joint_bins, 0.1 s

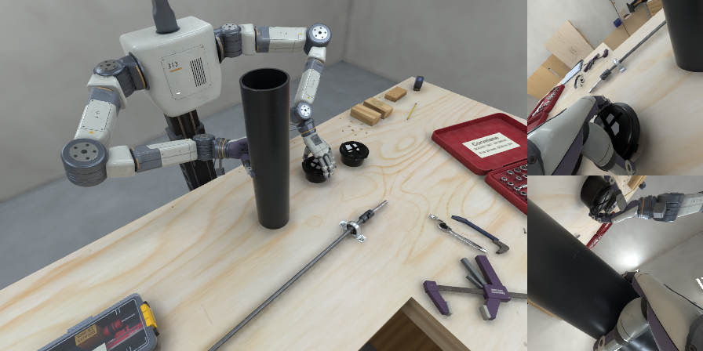R joints 80 36 -108 119 -36 -53 20, 578 0 251, 100 0 7, 0 100 -1, 96, tips 17 -13 122, 23 111 120, 6 110 124, -11 110 121, -26 109 99. L joints 84 59 -117 114 23 -48 87, 534 256 39, 8 -1 -100, -100 4 -8, 96, tips 17 9 122, 21 -111 119, 3 -110 124, -13 -108 121, -28 -105 102. Torso joints 811. Base. Camera 1048 -344 801, -58 39 -71, 61 79 -6

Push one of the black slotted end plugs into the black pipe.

128 128 128 128 128 128 128 250 128 128 128 128 128 128 128 128 128 128 128 128 128 128 128 129 128 128 128 129 128 127 238 128 128 128 128 128 128 129 129 128 128 128 128 128 128 128 128 128 128 128
